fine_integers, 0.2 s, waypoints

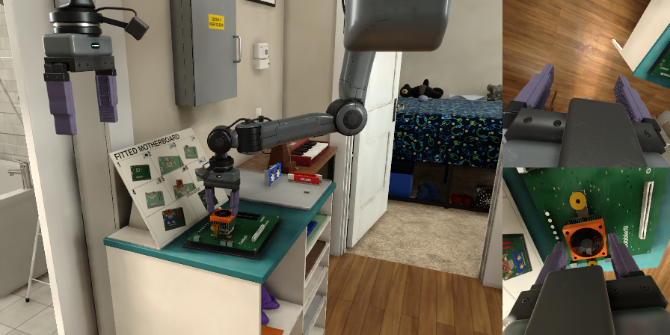R 412 -94 873, 0 0 -100, -100 10 0, 65. L 450 419 1219, 0 0 -100, 0 -100 0, 94. Base. Camera 65 946 1321, 23 -93 -28, -97 -24 0
41156,-9403,87254,-21069,23269,-25,6472,45036,41871,121908,31414,5,-1,9400,0,0,0

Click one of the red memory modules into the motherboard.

41112,-9420,88189,-21184,23211,12,6472,45036,41868,121900,31415,6,-1,9400,-12,-3,2
